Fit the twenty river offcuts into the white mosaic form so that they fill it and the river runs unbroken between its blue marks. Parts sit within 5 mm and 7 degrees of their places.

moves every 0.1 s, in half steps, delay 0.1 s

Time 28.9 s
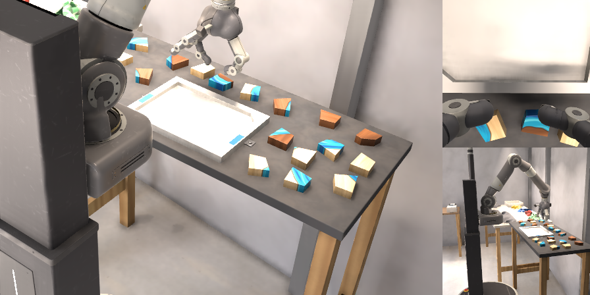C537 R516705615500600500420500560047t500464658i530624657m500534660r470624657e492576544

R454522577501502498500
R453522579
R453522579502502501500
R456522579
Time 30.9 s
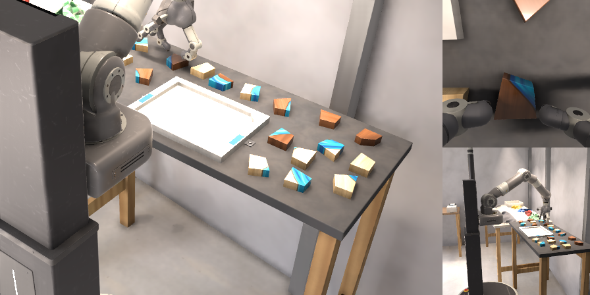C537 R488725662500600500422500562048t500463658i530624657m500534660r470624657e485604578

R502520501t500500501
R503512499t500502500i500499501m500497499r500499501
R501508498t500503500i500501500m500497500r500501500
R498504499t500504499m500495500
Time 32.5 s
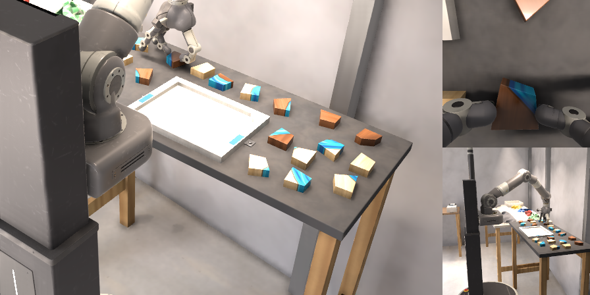C537 R488725662501600500422500563040t500467658i530607671m500530660r470608670e485604578

R504460486500530500500
R503466479500550500500i500496502r500498501
R506478471500566500500i500495502r500496502e491466476
R508490467500574500500i500495502r500495503
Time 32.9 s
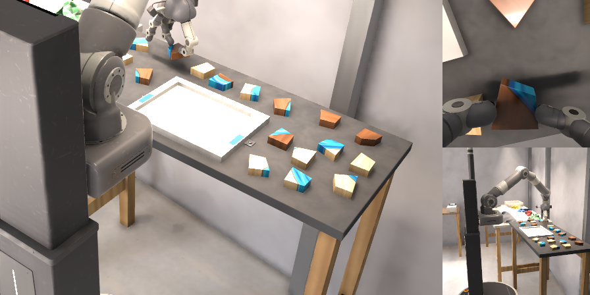C537 R489717658501600500444500583040t500467658i530601674m500530660r470604672e483598574

R509496466499578502500r500496502
R506500466499578502500i500497501r500497501
R506502466500578500500
R506502466500576500500i500498501r500498501
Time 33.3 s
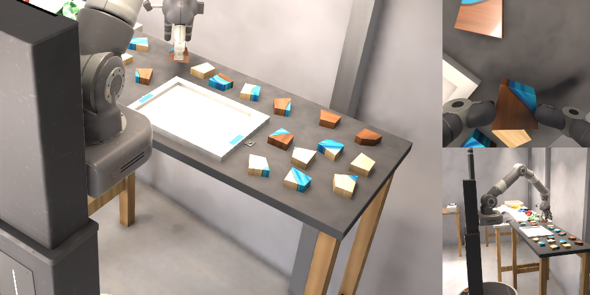C537 R491716650500600500508500600040t500467658i530595676m500530660r470598675e479591569

R506502466498576499500r500497501
R507502465498578499500
R506500466500578500500
R507500465500578500500
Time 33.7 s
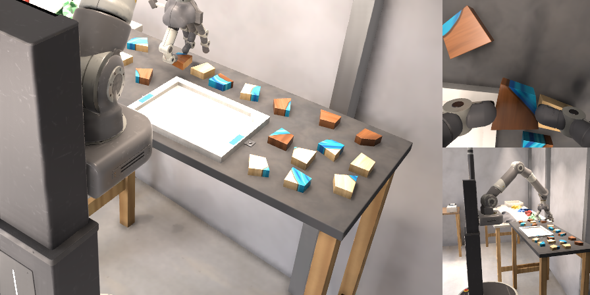C537 R492716643501600500557500582040t500467658i530594676m500530660r470595676e475587568

R507502465500578500500
R506504466500578500500
R506502466500578500500
R506500466500576500500
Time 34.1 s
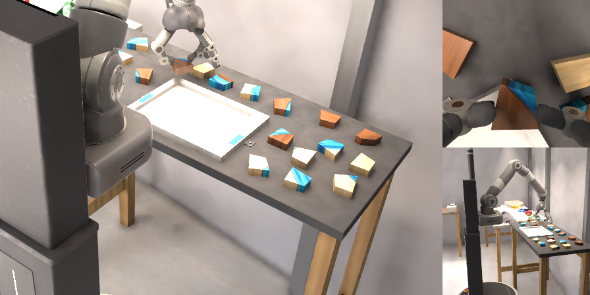C537 R494716634500600500596500528040t500467658i530594676m500530660r470595676e469583564

R506502466500576500500
R506502466500578500500
R509502466500578500500
R509502466500578500500
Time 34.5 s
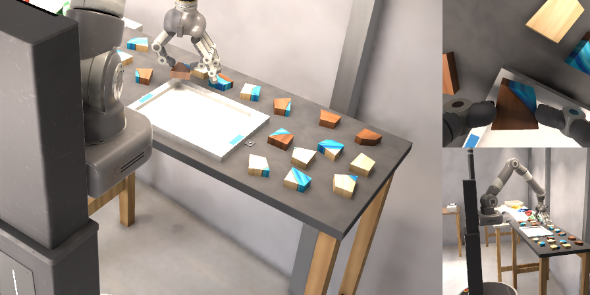C537 R495716628500600500597500476040t500467658i530594676m500530660r470595676e465580563

R506502466498578499500
R506502466498578499500
R506502466500578500500
R507502465500578500500
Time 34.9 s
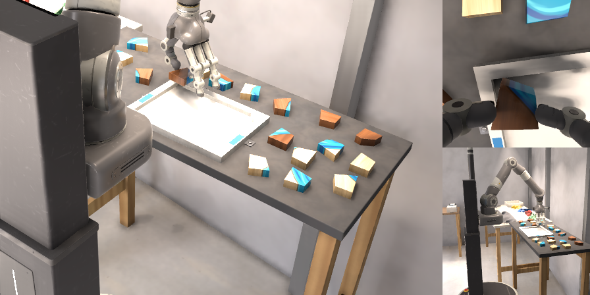C537 R497716620500600500566500425040t500467658i530594676m500530660r470595676e460578561

R507502465500576500500
R506502466500576500500
R508502467498578499500
R508502467498578499500
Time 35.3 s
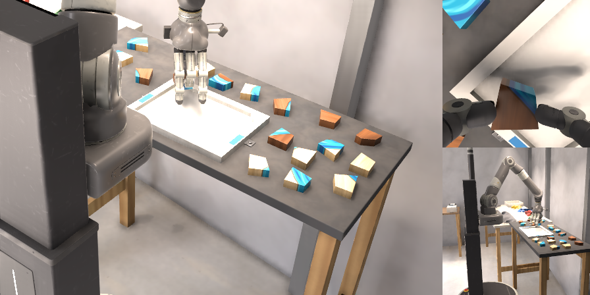C537 R498716613500600500511500401040t500467658i530594676m500530660r470595676e455577559

R506504466500576500500
R507508469500568500500
R506510474500558500500
R503512483498538499500
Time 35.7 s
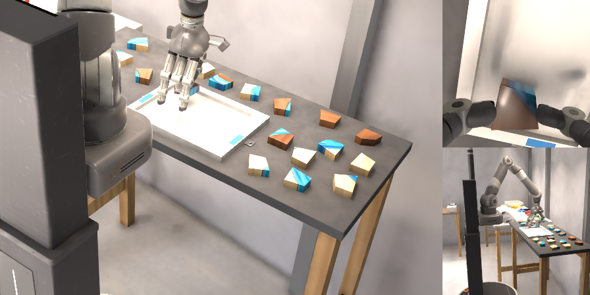C537 R499716606500600500457500410040t500467658i530594676m500530660r470595676e450577559

R500510493498518499500
R499508497
R501506498
R501504498500500500500
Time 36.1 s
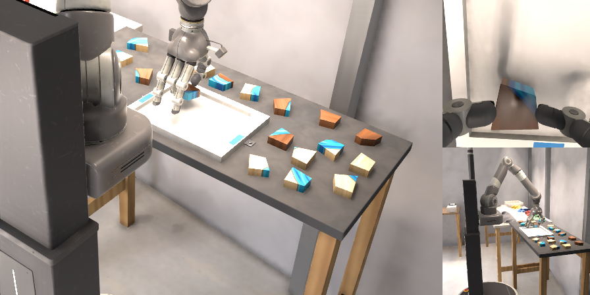C537 R500718604500600500446500416040t500467658i530594676m500530660r470595676e448578560

hold
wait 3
R500504500502500501500
hold
hold
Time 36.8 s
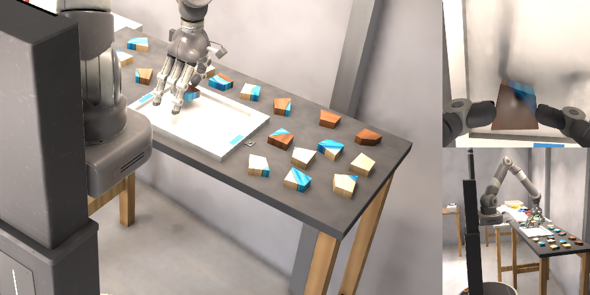C537 R500718604500600500445500416040t500467658i530594676m500530660r470595676e449578560

hold
R499508502499500497500
R498516503499500495500
R498520503
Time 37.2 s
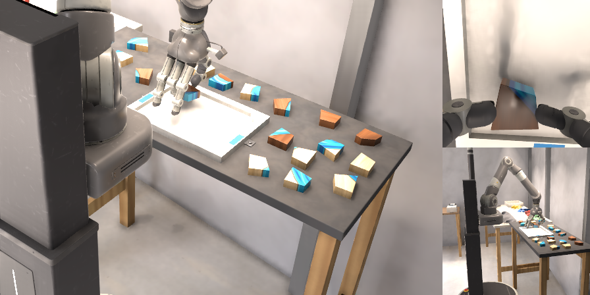C537 R500719604500600500445501416040t500467658i530594676m500530660r470595676e449578560

R499520502
R502520501
R500520500
R500518500
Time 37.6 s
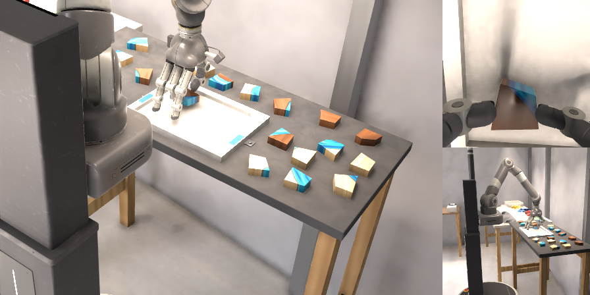C537 R500723605502600500445501416040t500467658i530594676m500530660r470595676e448581564

R500516500
R500512500
hold
hold
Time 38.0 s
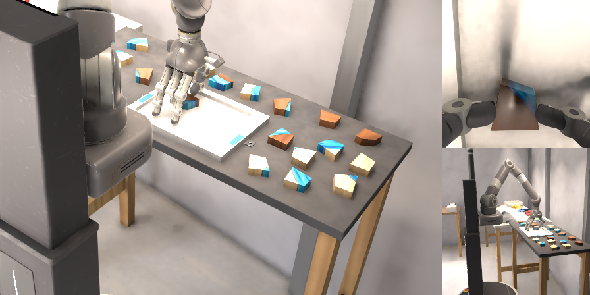C537 R499726605502600500445501416040t500467658i530594676m500530660r470595676e449582565

R501506498t500504499m500495498
Rt500501500m500499500
Rt500498500m500502500
Rt500497500m500503500
Rt500496500m500504500
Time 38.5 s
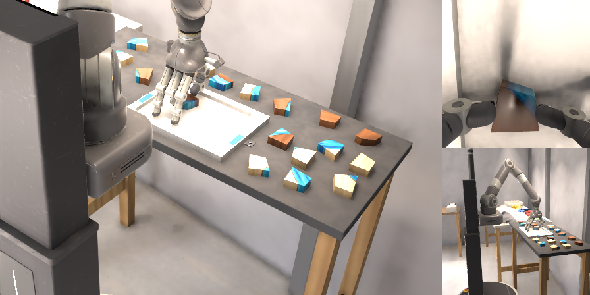C537 R500726605502600500445501416041t500467658i530594676m500531660r470595676e449582565

R500502500i500509496r500508496
Ri500517491r500517491
Ri500520488r500517490
R500498500i500516489r500516489
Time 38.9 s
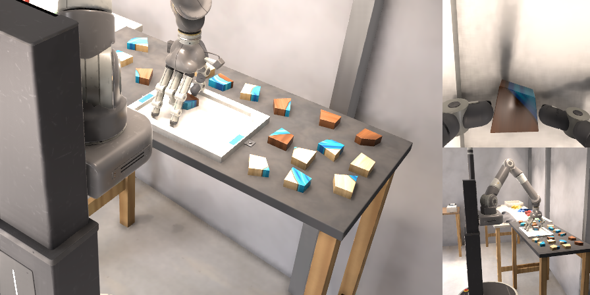C537 R500726605502600500445501416047t500464658i530602673m500534660r470602673e449582565

R500492500i500514489r500514489
R504486498i500510492r500510492
R510480494500496500500i500507495r500506495
R530476488500486500500r500503498e523478477
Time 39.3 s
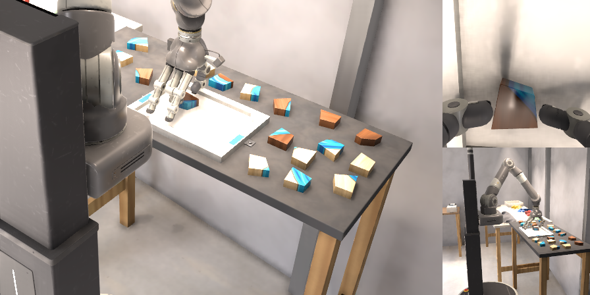C537 R500724604502600500446501416047t500464658i530622659m500534660r470621659e449580563

R558476476500476500500i500501499r500502499
R583482465500466500500r500502499
R599492459499458502500
R607498456499454502500
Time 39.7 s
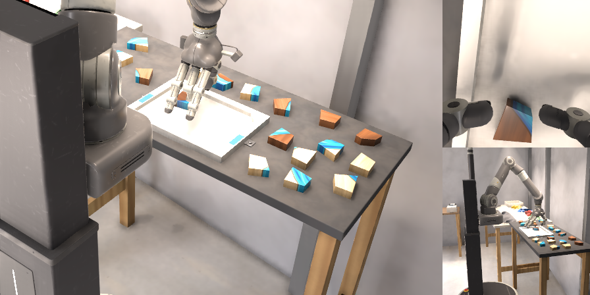C537 R512719599502600500461501408047t500464658i530624658m500534660r470624657e457577560

R611500454500454500500
R609502453500454500500
R608502455500454500500
R611502454500454500500
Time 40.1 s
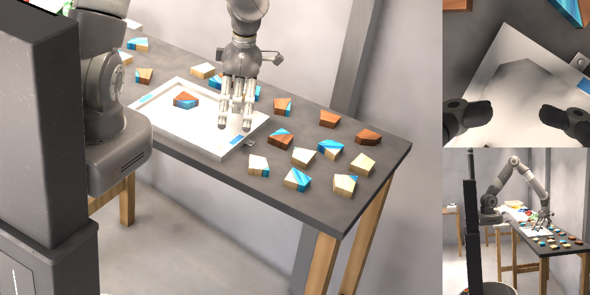C537 R535718589501600500496500400047t500464658i530624657m500534660r470625657e475578557

R612502452500454500500
R609502453500454500500
R608502455500454500500
R608502455500454500500
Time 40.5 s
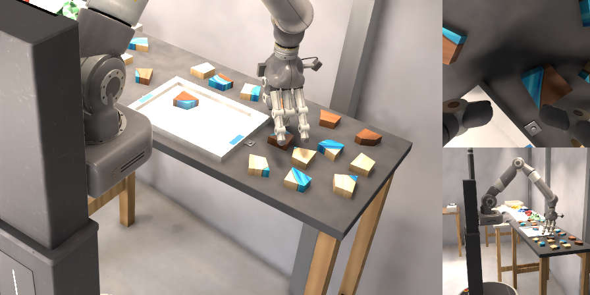C537 R560718579500600500531500405047t500464658i530624657m500534660r470625657e493583553

R609502453500454500500
R603506456500458500500
R590510462501462498500
R566512471501472498500
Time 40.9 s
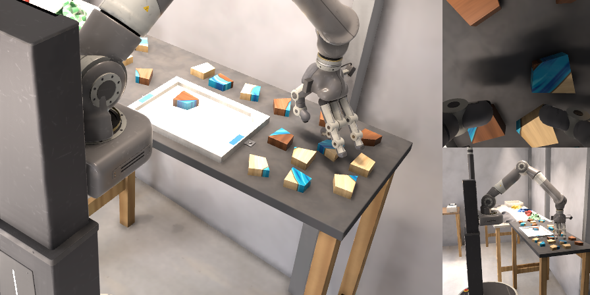C537 R584719569499600500562500421047t500464658i530624657m500534660r470625657e509590547

R537512485501484498500
R515510495
R503508499
R502504501500500500500
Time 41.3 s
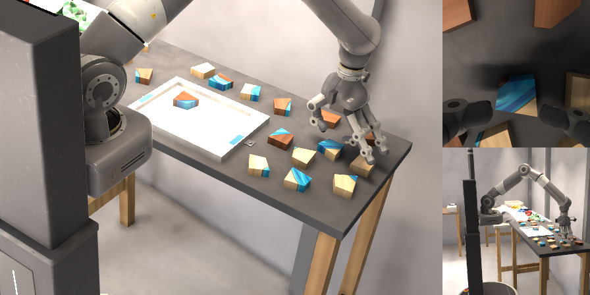C537 R593721565499600500573501431047t500464658i530624657m500534660r470625657e516595545

R500502500
hold
hold
hold
R499510502499500497500
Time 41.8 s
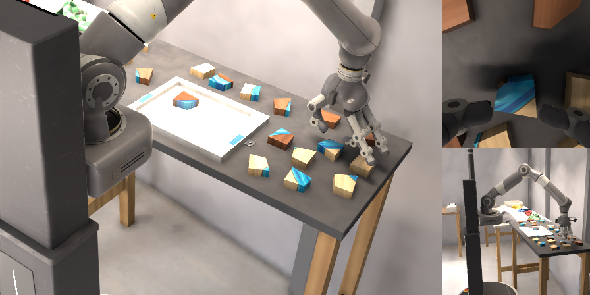C537 R593721565499600500573501431047t500464658i530624657m500534660r470625657e517595545

R499516502
R500522500
R500524500
R500524500
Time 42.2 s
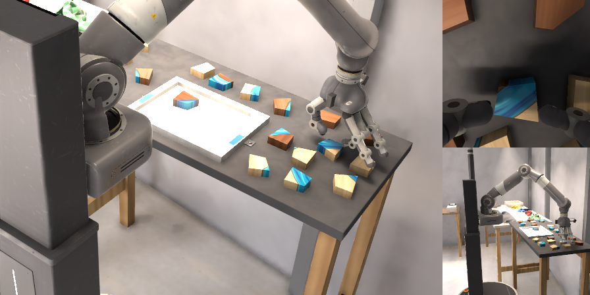C537 R593724565501600500573500431047t500464658i530624657m500534660r470625657e517596545

R500518500
R500512500
R500508500
hold
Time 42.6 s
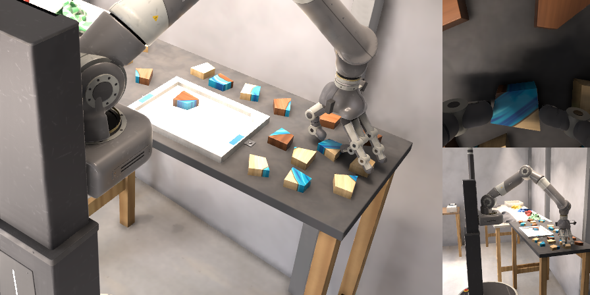C537 R593728565500600500573500431047t500464658i530624657m500534660r470625657e518598546

hold
Rt500503500m500496500
Rt500504500m500495500
hold
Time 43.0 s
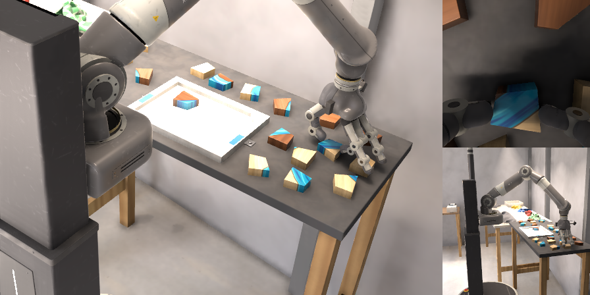C537 R593728565501600500573500431045t500464658i530624657m500532660r470625657e518598546

Rt500498501m500499500
Rt500500499i500498502m500495498r500499501
Rt500503499i500494505m500492497r500495504
Rt500505498i500493506m500490496r500491508
R500498500i500492506
R500494500t500506497i500492506r500492506
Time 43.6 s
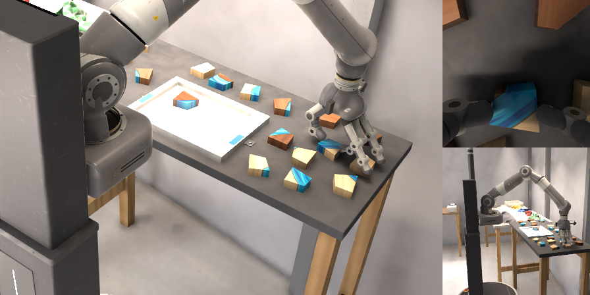C537 R593728565501600500573500431044t500464659i530620661m500531660r470620661e518598546

R497482501i500492506r500492506
R495470501i500492505r500492506
R481460505i500492505r500492505
R462460510i500492505r500496502
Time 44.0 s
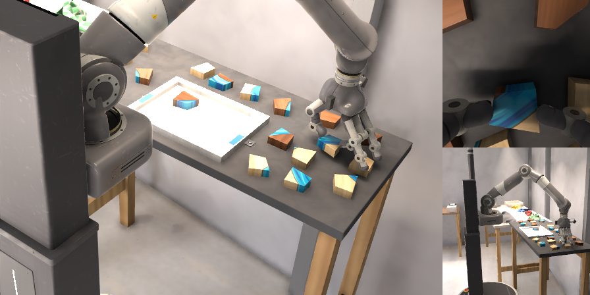C537 R593724566501600500573500431044t500464658i530611668m500531660r470611668e516596545

R438466519500496500500i500492505
R416478525i500492505r500496502
R405490527499496502500i500493504r500494504e442454496
R405498527499494502500
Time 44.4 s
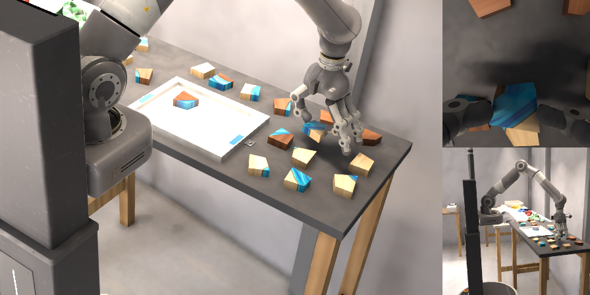C537 R577716570501600500574499433044t500464658i530600674m500531660r470605672e503584545

R405500527499494502500
R401502530500496500500i500499500r500500499
R399502529500496500500
R399502529499494502500
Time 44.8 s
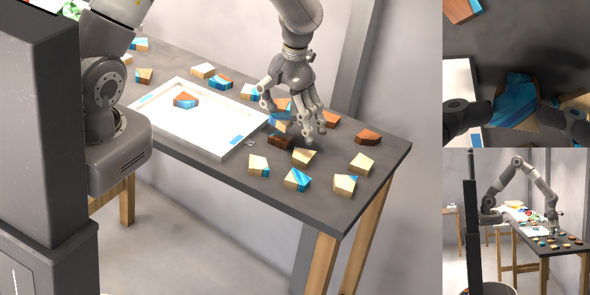C537 R558716575501600500576499435044t500464658i530597676m500531660r470600675e494578545

R401502530499494502500i500498500r500496502
R401502530499494502500r500494503
R402502528
R402502528499496502500
